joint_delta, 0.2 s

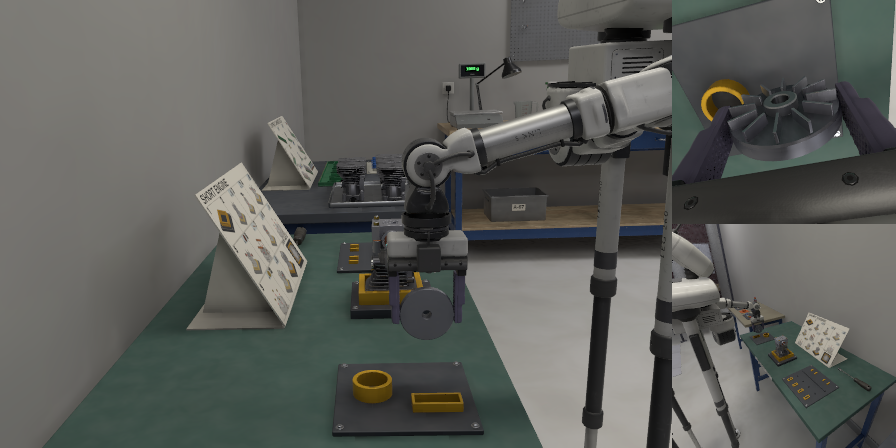R joints -97 107 102 102 76 75 -90, 581 380 940, 1 1 -100, -100 1 -1, 79. Torso joints 667. Base. Camera 666 1247 1290, 5 -97 -23, -100 -4 -4

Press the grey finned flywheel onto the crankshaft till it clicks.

R500517458572485517429490 B500500500
